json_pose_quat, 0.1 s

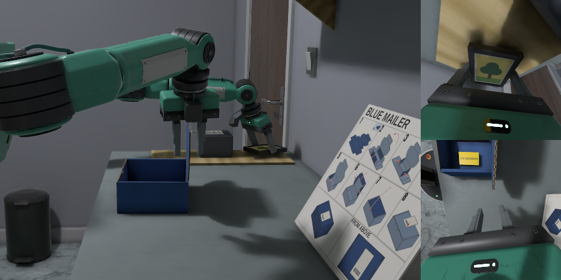R 571 -219 1034, 1 25 -97, 99 14 5, 36. L 880 470 898, 37 17 -91, -43 90 0, 90. Base. Camera 490 -1290 1255, 11 98 -19, 99 -11 2
{"right": {"position": [0.571, -0.219, 1.034], "rotation": [0.080, -0.649, -0.750, -0.099], "gripper": 0.036}, "left": {"position": [0.880, 0.470, 0.898], "rotation": [0.202, -0.213, 0.955, 0.046], "gripper": 0.090}, "base": [0.000, 0.000, 0.000]}

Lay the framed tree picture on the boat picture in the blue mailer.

{"right": {"position": [0.570, -0.219, 1.035], "rotation": [0.079, -0.649, -0.750, -0.100]}, "left": {"position": [0.875, 0.456, 0.939], "rotation": [0.202, -0.211, 0.955, 0.044], "gripper": 0.086}}
